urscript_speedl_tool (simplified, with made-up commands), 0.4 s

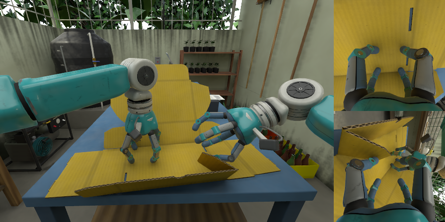R 88 204 305, -86 51 4, -32 -61 73, 64, tips 0 -39 123, 38 0 123, 0 38 123, -39 0 123. L -65 262 340, 0 100 0, -68 0 -74, 64, tips 0 39 123, 37 0 123, 0 -39 123, -39 0 123. Base. Head 0 22. Camera 277, 0 38 93, 100 0 0

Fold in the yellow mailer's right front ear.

right: speedl(in_tool([-0.113, -0.004, -0.136, -0.06, -0.01, 0.03]), a=5)
right: rq_move(125)
right: set_thumb([0.000, 0.003, 0.001])
right: set_index([0.000, 0.000, 0.000])
right: set_middle([0.000, 0.000, 0.000])
right: set_ring([0.000, 0.000, 0.000])
left: speedl(in_tool([0.000, 0.000, 0.000, 0.00, 0.00, 0.00]), a=5)
left: rq_move(126)
left: set_thumb([0.000, 0.000, 0.000])
left: set_index([0.003, 0.000, 0.000])
left: set_middle([0.000, 0.000, 0.000])
left: set_ring([0.000, 0.000, 0.000])
set_base([0.000, 0.000, 0.000])
set_head([0.00, 0.00])
